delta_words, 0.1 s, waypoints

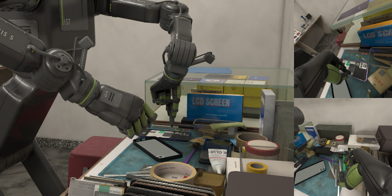R -31 214 699, 20 76 61, 95 0 -30, 16, tips 17 25 107, 17 69 108, 6 44 74, -10 40 66, -21 39 59. L 71 256 982, 6 100 6, 42 3 -91, 2, tips 17 -34 124, 16 -56 126, 6 -45 62, -10 -44 55, -20 -38 54. Base. Camera 349, 0 21 98, 100 1 0

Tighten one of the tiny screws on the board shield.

R right 0 tipaway 0 open 1t500499500i500501500m500501499l500500500 L right 1 down 5 away 1 cw 1 close 2t501482494i504519492m500500500r500500500l501499499 B499500500
